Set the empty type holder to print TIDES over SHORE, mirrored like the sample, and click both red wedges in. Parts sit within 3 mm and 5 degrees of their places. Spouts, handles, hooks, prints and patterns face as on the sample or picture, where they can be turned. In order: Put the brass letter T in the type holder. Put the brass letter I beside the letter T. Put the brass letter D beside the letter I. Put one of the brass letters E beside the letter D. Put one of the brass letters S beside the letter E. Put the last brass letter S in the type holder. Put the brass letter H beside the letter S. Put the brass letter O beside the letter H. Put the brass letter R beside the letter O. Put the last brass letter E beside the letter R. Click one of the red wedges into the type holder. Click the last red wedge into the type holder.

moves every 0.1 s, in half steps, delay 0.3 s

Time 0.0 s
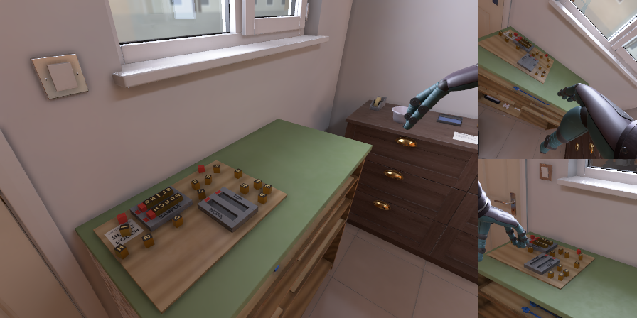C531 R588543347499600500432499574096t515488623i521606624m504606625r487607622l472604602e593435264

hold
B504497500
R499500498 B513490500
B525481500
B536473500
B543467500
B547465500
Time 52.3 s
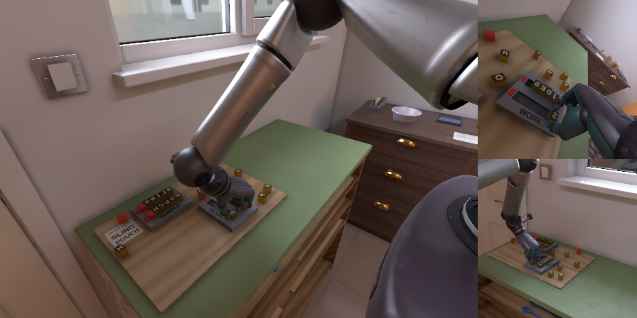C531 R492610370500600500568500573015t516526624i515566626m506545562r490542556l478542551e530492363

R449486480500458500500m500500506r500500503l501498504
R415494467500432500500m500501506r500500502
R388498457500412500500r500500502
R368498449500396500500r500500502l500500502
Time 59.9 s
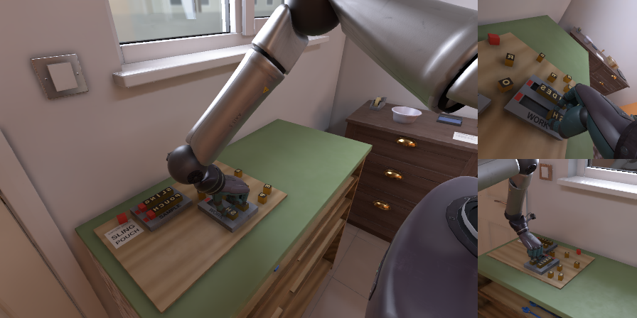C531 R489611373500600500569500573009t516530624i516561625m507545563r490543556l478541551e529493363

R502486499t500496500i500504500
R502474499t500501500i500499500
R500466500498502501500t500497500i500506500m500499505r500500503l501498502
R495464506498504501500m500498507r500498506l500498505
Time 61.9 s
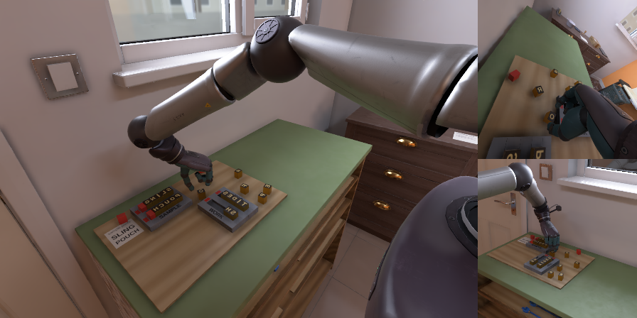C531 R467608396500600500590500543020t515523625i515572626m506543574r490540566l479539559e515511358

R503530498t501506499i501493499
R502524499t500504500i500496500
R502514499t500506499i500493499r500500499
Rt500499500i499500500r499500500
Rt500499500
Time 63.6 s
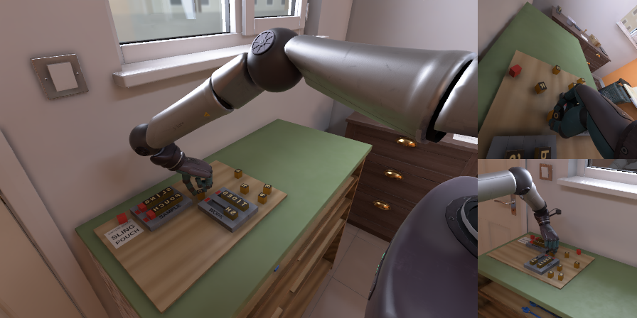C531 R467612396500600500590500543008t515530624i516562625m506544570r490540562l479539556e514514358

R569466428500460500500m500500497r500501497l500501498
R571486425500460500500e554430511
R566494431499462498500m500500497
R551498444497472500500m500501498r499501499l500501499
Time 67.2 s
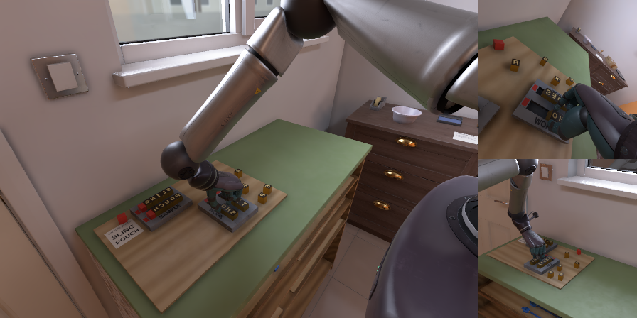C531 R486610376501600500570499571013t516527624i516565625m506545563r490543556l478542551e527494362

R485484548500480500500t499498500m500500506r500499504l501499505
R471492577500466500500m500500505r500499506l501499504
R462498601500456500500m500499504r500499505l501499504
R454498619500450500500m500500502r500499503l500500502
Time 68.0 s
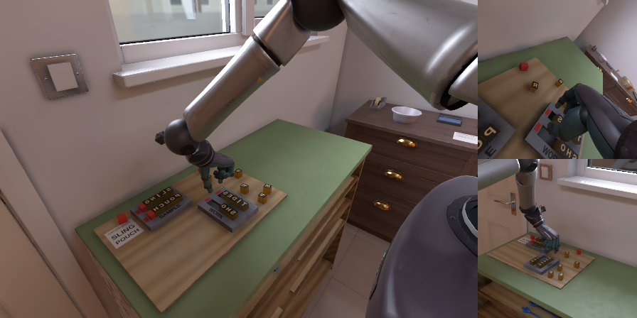C531 R478605395500600499549501587020t515523624i515572626m506543573r490540565l478539559e531492363

R479516557503474500500
R488516531
R495514513
hold
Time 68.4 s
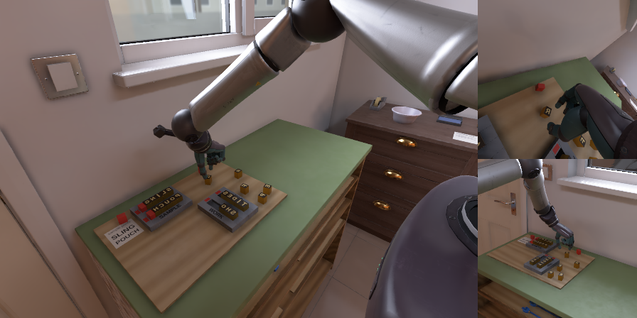C531 R472605412500600500525500597020t515523624i515572626m506543574r490540566l478539559e533496365

hold
hold
R502512496498498501500
R501524494t500504500i500495500
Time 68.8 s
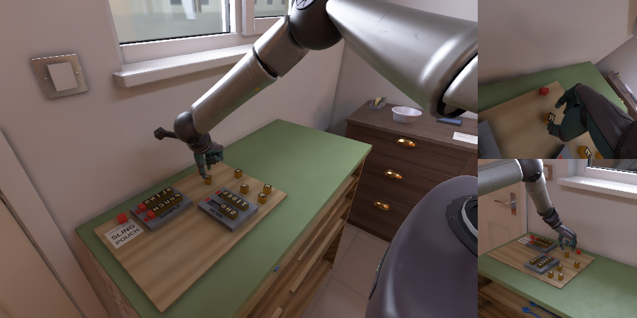C531 R470608415500600500521500598020t515523624i515572626m506543574r490540566l478539559e532499366

R502530496i500495499r500500499
R500524497i500495500r500499500
R500514497t500504500i500495500r500500501
Rr500500501
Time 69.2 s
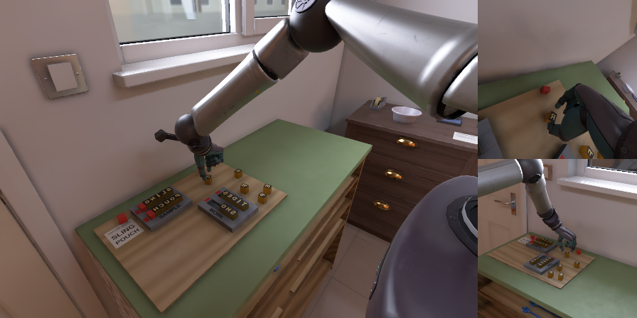C531 R471610414500600500521500598017t515525624i515569626m506543574r490540566l478539559e532500366

Rt499504500i500495500
Rt499504500i500495500
Rt500502499i500496499r500500499
Rt501509498i501491497m500500498r500500497l501500499
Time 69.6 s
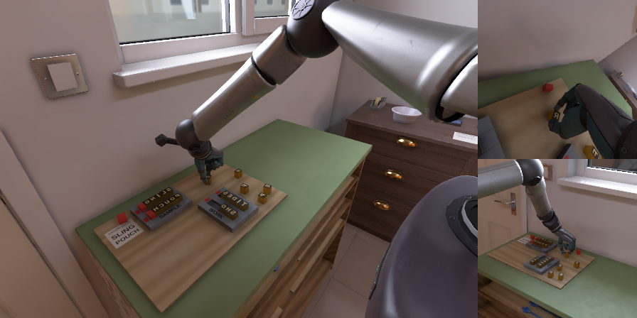C531 R470613414500600499520501598010t515529624i515564626m506543574r490540567l478539559e531502366

Rt502515495i503485494m500500497l501500497
R503496498t502517495i503485495m500500497r500500497e507502503
R506482488500504500500t502518495i503484495m500500497r500500497l501500497e507494503
R511464475500510500500t502517495m500500497r500500497
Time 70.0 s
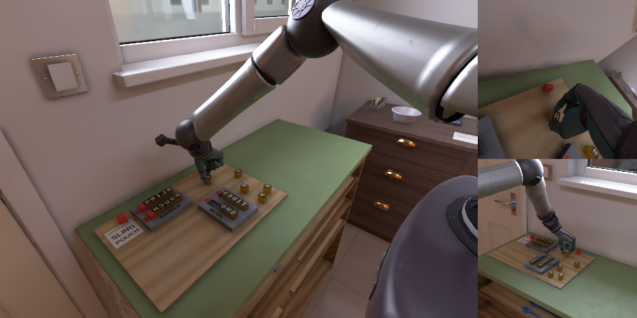C531 R470613414500600499520501598008t515529624i515562625m506543573r490540565l479539558e531502366

R519444447501524502500i502483494m500500497r500500497l500500498
R528432419501536502500m500500497r500500497l500500498
R538446392500550500500
R543466374500556500500m500500497r500501498l500501498
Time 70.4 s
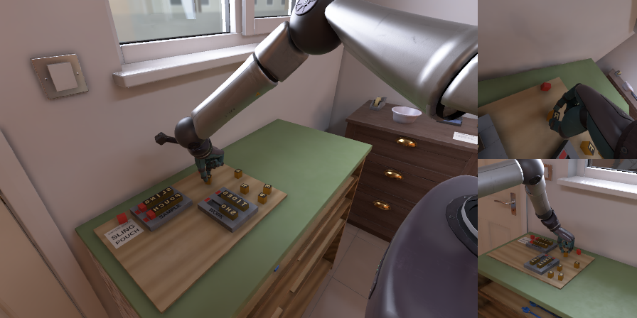C531 R471610412500600499523501597007t515531624i516562626m507544569r490540561l479539555e532501367

R543486374500558500500
R540494383500552500500m500500497r499501498
R532496411499542498500
R524498437499530498500m500501498r500501499l500501499
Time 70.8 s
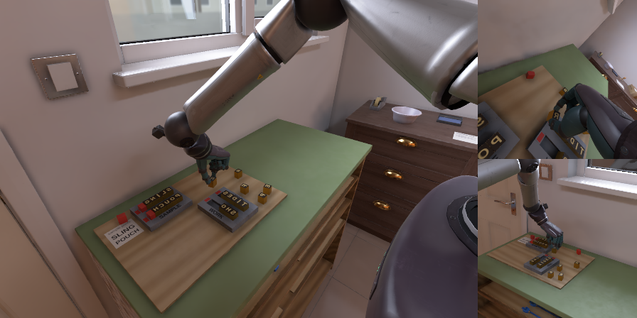C531 R477602395499600500548501588007t515531624i516562625m507544566r491540558l479540552e532492364

R513500464
R507502483
R504504495t503516495r499501499
R503506498
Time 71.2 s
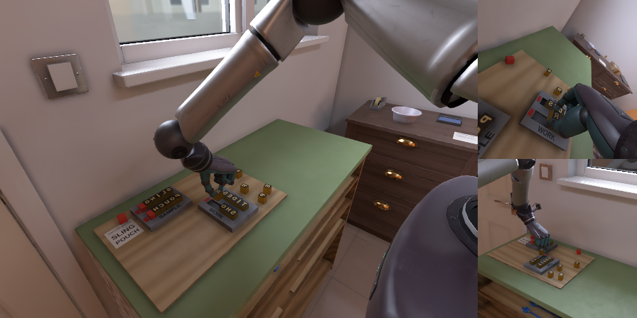C531 R482601381499600500567500574008t515531624i516562625m507544563r490541557l478541551e530489362

R502508499
R502506499
hold
hold
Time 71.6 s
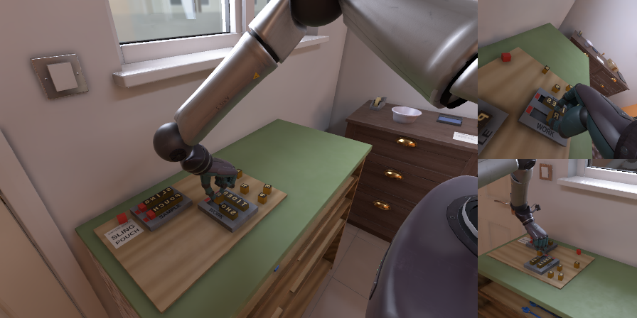C531 R482603379500600500568500573008t516530624i516562625m507545562r490542556l478541551e529490362

hold
R501506502
R502514503500498497500
R502524503
R503528500
R505530497
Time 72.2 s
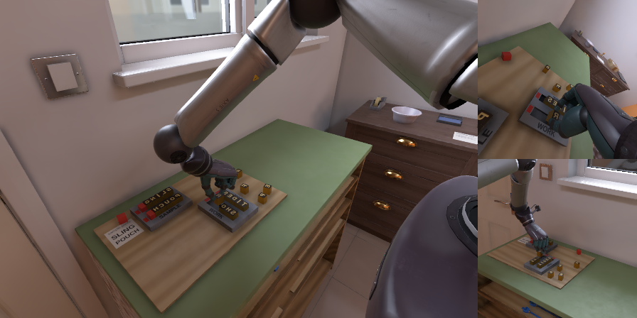C531 R482603379500600500568500573008t516530624i516562625m507545562r490542556l478541551e529491362

R507526495
R505520497
R506514498
R504508499
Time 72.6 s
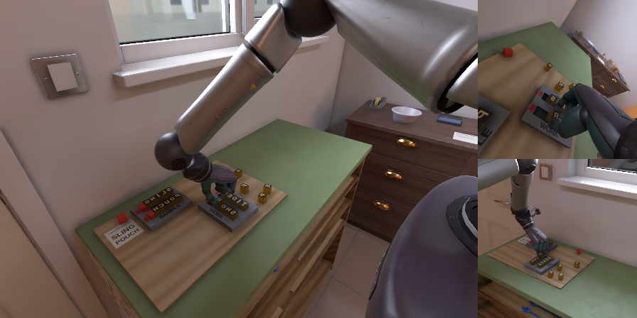C531 R482608380501600500568499574008t516530624i516562625m507545562r490542556l478541551e527494362

hold
hold
Rt500513496i501488496r500501500
Rt500504499i500496499
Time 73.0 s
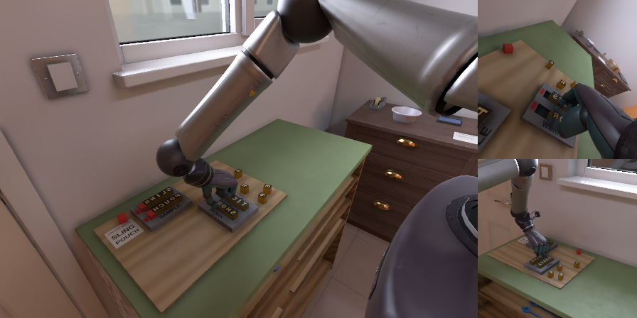C531 R482611379501600500568499574008t517530624i516561625m507545562r490542556l478541551e526496362

R504498499t500499500i500501500r500499500
R503496498t500497500i500503500r500499500
R503486498t500496500i500504500
R503474500498500501500t500501500i500501500
R504466502498498501500t500496500i500506500m500499502r500500502l500499501
R507464503498494501500t499496500m500499506r500500504l500499503
R517474507500478500500i500505500m500500507r500499503
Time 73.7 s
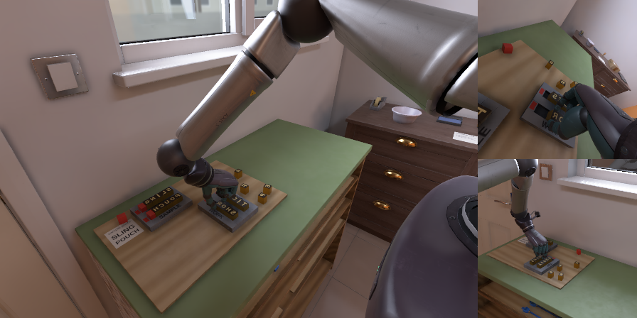C531 R483610379501600500568499574014t517526624i516565625m507545562r490542556l478541551e527495362

R530484515500460500500t499498500m500500506r500499506l501499505
R549494527500434500500m500500506e563458512
R563496536500412500500t499500500r500500504l500500503e585450513
R572498539500396500500r500500502l500500502
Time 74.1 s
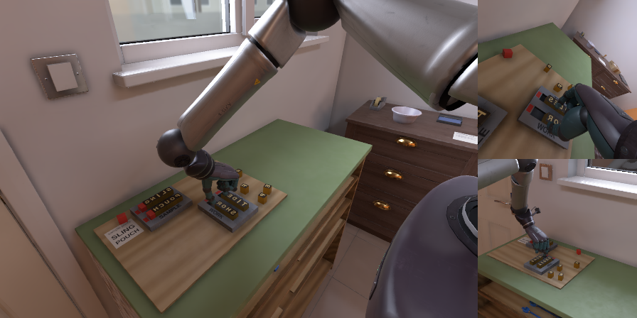C531 R483605380501600499565500576019t516523624i516570625m507544568r490541559l478540554e529491362

R579500539500388500500r500500502
R581500538498386501500e628454507
R584500538497384500500l501500501e642468507
R584500538497384500500
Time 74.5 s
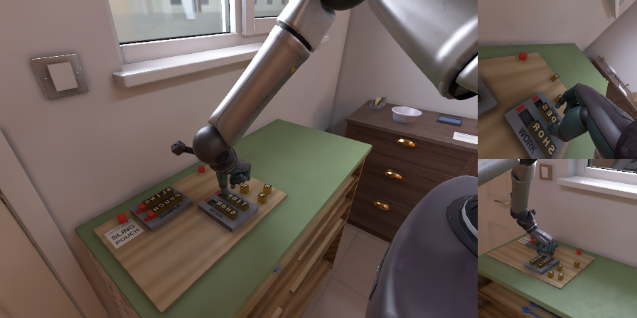C531 R492604386501600500527500596020t515522624i516571625m507544574r490540565l478540558e541483364

R582500540500384500500
R579504535500392500500
R572506532500404500500
R559512527500428500500
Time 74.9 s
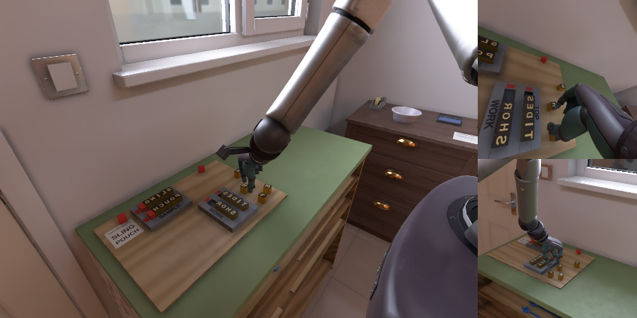C531 R506604394500600500455500589020t515522624i516571625m507544574r490540566l479539559e568477365

R541516520500450500500
R523516511500472500500
R509514506
hold
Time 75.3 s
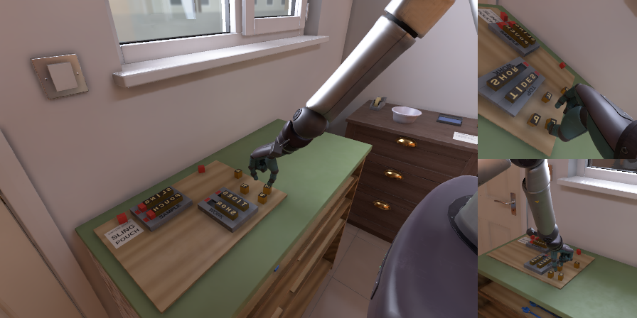C531 R515605399500600500419500559020t515522624i516571625m507544574r490540566l479539559e585481365

hold
hold
R500498497
hold
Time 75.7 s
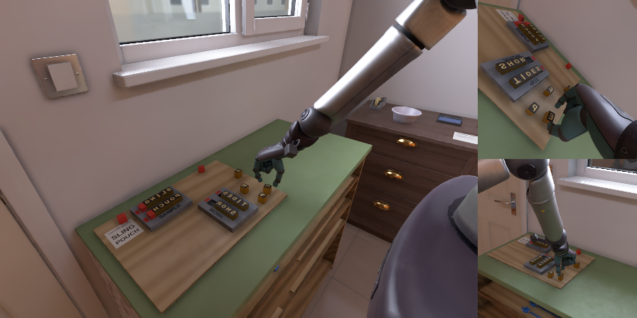C531 R518608400500600500412500548020t515522624i516571625m507544574r490540566l479539559e591485366

hold
hold
hold
R498498497
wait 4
R500512497500498500500
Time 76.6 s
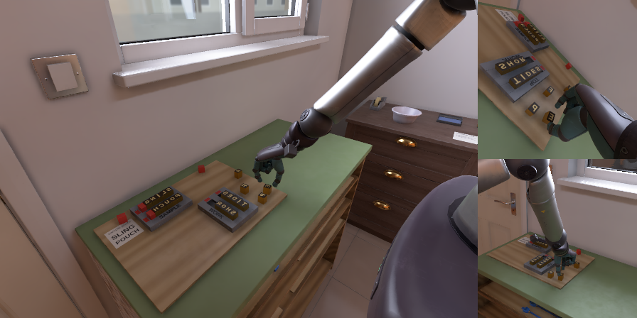C531 R518608400500600500413500548020t515522624i516571625m507544574r490540566l479539559e591485366

R502524496t500504500i500496500
R502530496t500505499i500496499
R502526499t500504500i500496500
Rt500504500i500496500
hold
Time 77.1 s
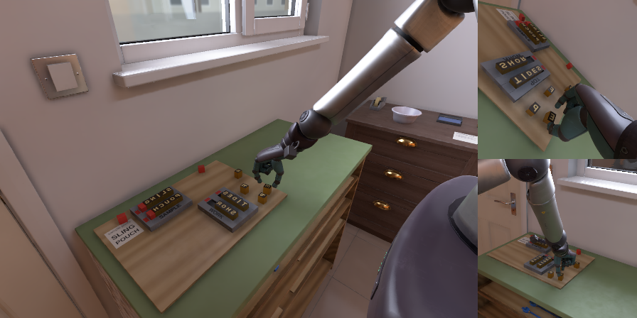C531 R518609400500600500412500548019t515523624i516570625m507544574r490540566l479539559e591487366

Rt500504500i500496500
Rt500504500i500496500
Rt500499500i499500500
Rt500505498i500494498r500500499
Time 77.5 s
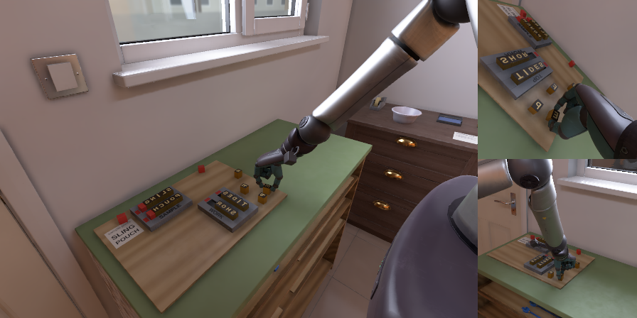C531 R518613400500600500412500548011t515529624i516565625m507544574r490540566l479539559e591490368

R500500497t501512496i502488496m500500497r500500497l500500497
R499496496t501517495i503484495
R494482495500508500500m500500497r500500497
R486464490500520500500m500500497r500500497l501501498
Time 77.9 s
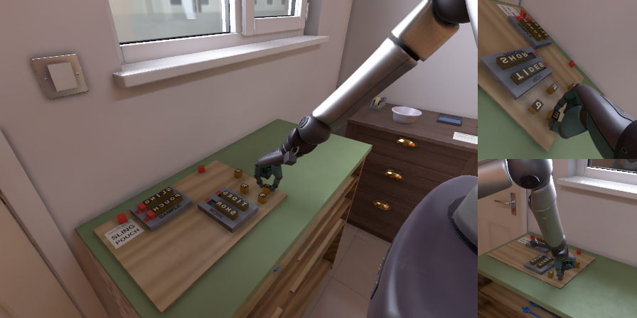C531 R518613400500600500412500548009t515530624i515563625m507544574r490540566l479539559e591490368

R470444485501540502500m500500497l501501498
R453432479501560502500m500500497r500500497l501501498e404410480
R436442472501580502500m500500497l500500498e366416480
R428462468500594500500m500500497r500501497l500500498e340438482
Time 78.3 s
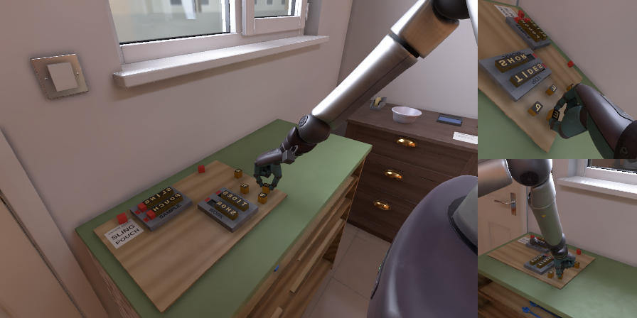C531 R517611400500600500414500551007t515531624i516563625m507544570r490540562l479540556e589488367

R424482466502604499500e328466483
R423492464502608499500m500500497r500501498l500501498
R423498461502608499500
R423498461502608499500
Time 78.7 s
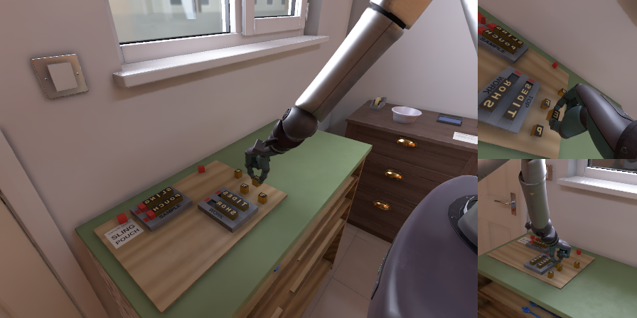C531 R508602396499600499440500580007t515531624i516563625m507544566r490541559l479540553e571475364

R422498460500608500500t502515496m500501499r500501499e377544487
R422500460500606500500e393556491
R427500459497598500500
R434500463497588500500
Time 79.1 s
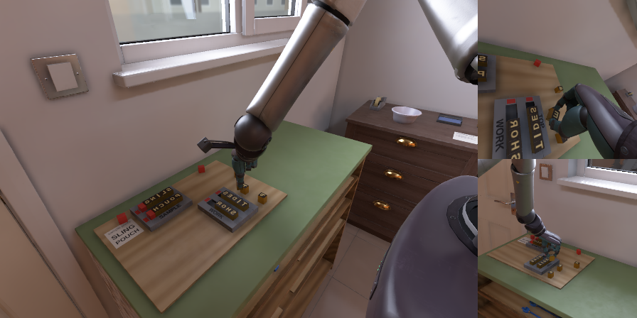C531 R495601391499600501497499600007t515531624i516563625m507544563r490541557l478541551e546474361

R452500470497568500500
R469500480500548500500
R485500489500526500500
R492500496
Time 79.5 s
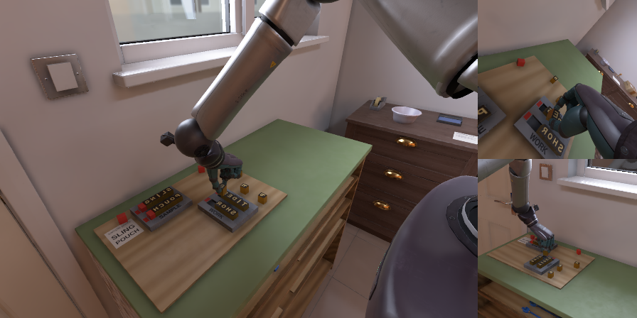C531 R483601385499600500551500586008t515531624i516563625m507545562r490542556l478541551e530483359

R500504500
R500506500
R503508500
hold
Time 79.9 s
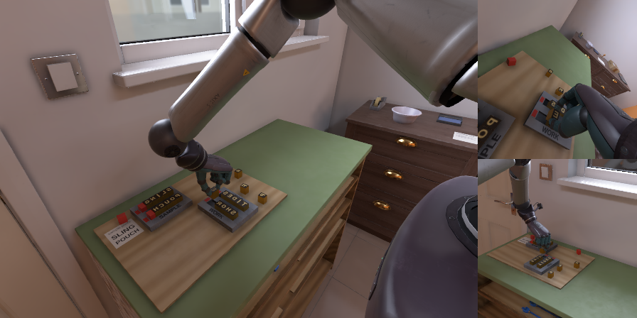C531 R479601382500600500568500573008t515531624i516563625m507545562r490542556l478541551e525488358

hold
hold
hold
hold
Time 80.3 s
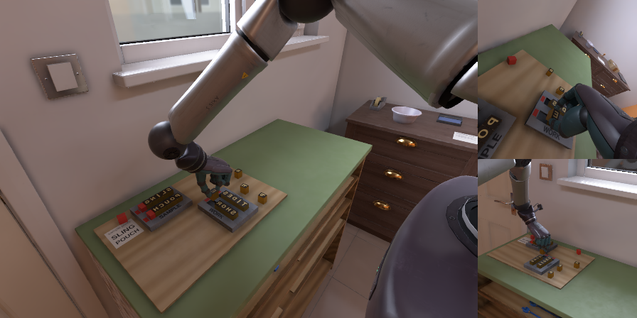C531 R479603382500600500568500573008t515531624i516563625m507545562r490542556l478541551e524489358

hold
R503500500
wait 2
R503506500500502500500
R503516498
R503524498t503515495r499501499
R502528496
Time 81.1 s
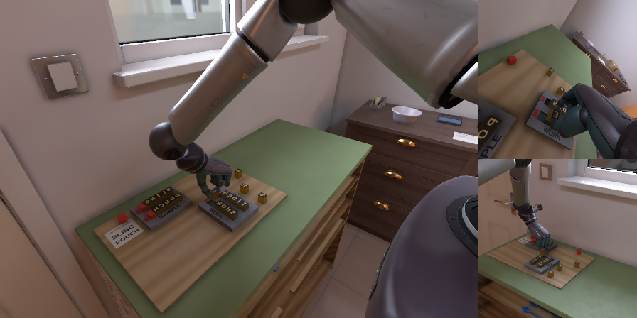C531 R479603383500600500568500573008t515531624i516563625m507545562r490542556l478541551e524489359

R505528497
R505526497
R506520498
R503514498
